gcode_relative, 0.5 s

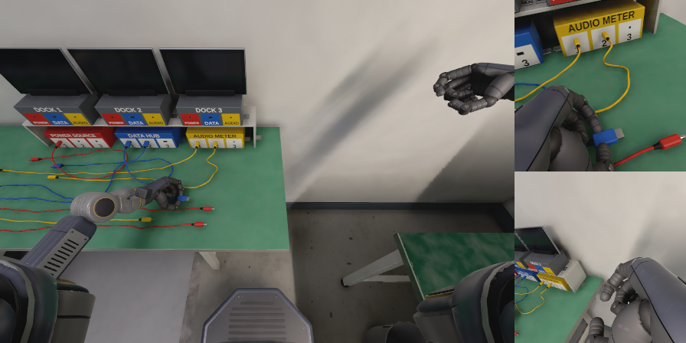R 481 -384 1142, -16 81 -56, 98 20 0, 11, tips 17 29 107, 18 66 108, 6 43 74, -10 40 66, -22 39 60. L 424 240 819, -1 -50 -87, -100 1 1, 5, tips 18 -32 107, 19 -59 108, 6 -44 69, -10 -40 61, -21 -40 55. Base. Head 0 54. Camera 106 0 1411, 59 0 -81, 0 -100 0

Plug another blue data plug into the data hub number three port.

T1 G91 G1 X0.0 Y0.0 Z0.0 A0.0 B0.0 C0.0 S11.6
T2 G91 G1 X33.5 Y27.5 Z15.4 A0.1 B-0.2 C19.4 S0.0
T2 M100 (thumb) -0.3 4.5 2.3
T2 M100 (index) -1.2 -2.5 1.7
T2 M100 (middle) 0.0 -0.1 -3.7
T2 M100 (ring) -0.8 -0.9 -3.8
T2 M100 (little) -0.7 -0.9 -3.3
